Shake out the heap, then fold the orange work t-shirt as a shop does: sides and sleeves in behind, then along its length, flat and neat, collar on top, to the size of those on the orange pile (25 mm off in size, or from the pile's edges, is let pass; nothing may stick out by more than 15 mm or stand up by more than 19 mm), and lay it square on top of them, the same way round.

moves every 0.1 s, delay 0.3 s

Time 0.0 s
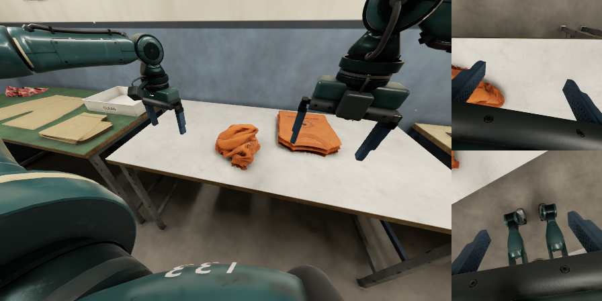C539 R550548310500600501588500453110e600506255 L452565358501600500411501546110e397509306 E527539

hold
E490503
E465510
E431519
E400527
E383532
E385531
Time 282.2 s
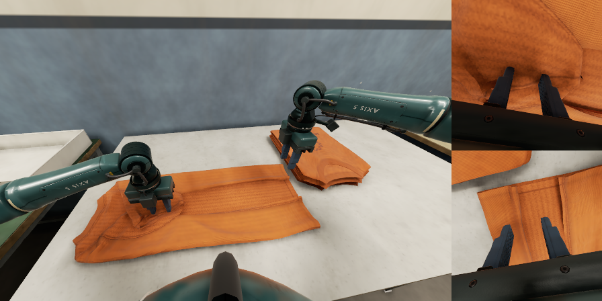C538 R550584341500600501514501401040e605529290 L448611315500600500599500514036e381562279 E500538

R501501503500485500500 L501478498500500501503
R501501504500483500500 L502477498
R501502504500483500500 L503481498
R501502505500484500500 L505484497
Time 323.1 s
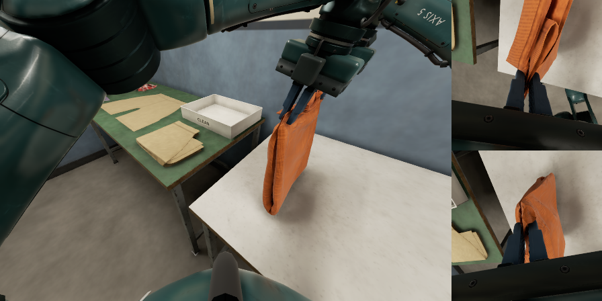C538 R567536360486598514570520431007e600517291 L531537322484598514569521431008e470499291 E500538

hold
hold
hold
hold
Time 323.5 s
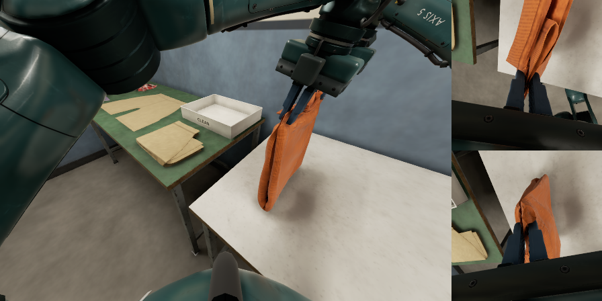C538 R567536360486598514570520431007e600517291 L531537322484598514569521431008e470499291 E500538

hold
hold
hold
hold
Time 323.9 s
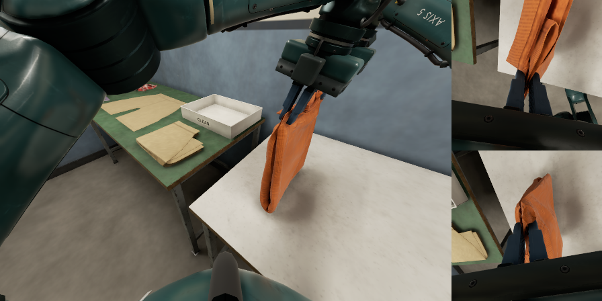C538 R567536360486598514570520431007e600517291 L531537322484598514569521431008e470499291 E500538

hold
hold
hold
hold
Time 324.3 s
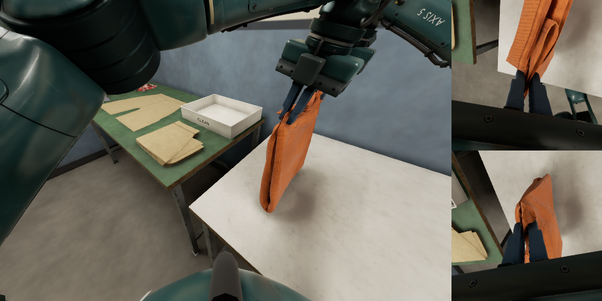C538 R567536360486598514570520431007e600517291 L531537322484598514569521431008e470499291 E500538

hold
hold
hold
hold
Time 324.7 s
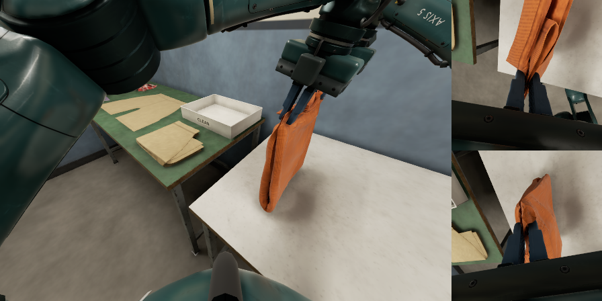C538 R567536360486598514570520431007e600517291 L531537322484598514569521431008e470499291 E500538

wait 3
R500497499502503501500 L498497502501502501500
R500493498503505502500 L495493503503504501500
R499488496504507503500 L491489505504507502500
R497486495505509504500 L487487506505509503500e489487495
R495486494505510504500 L484486508505510504500e487484492
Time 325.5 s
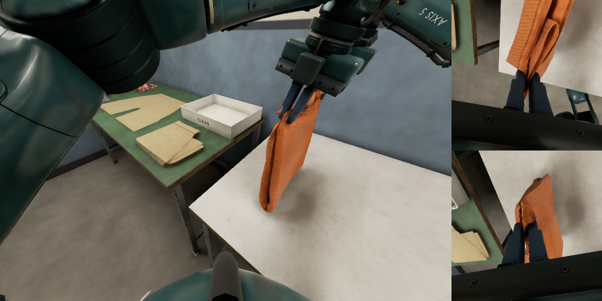C538 R567536360486598516568521430007e600517290 L531536323484598515568522430008e470499291 E500538

R495486494505510504500 L483486508506510504500e485485494
R493487494505510504500 L483487508506510504500e483489497
R492488494506510504500 L482489509506510504500e481491499
R490490493506510504500 L481490510505510504500e480492500
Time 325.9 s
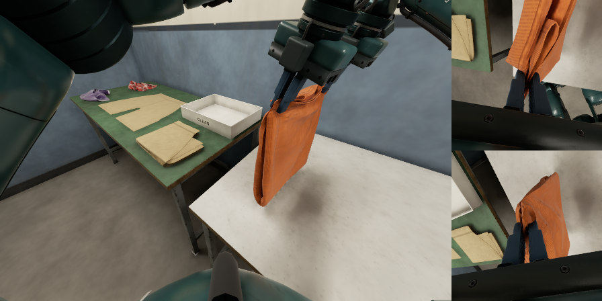C538 R566530358484596524558529424007e603516287 L525530325483596524557529424008e465494290 E500538

R490491493506510504500 L480491510505510503500e478493500
R490493493505510504500 L479492510505510503500
R489494493505510504500 L478494510506510503500
R487495494506510503500e504495493 L477495511506510503500
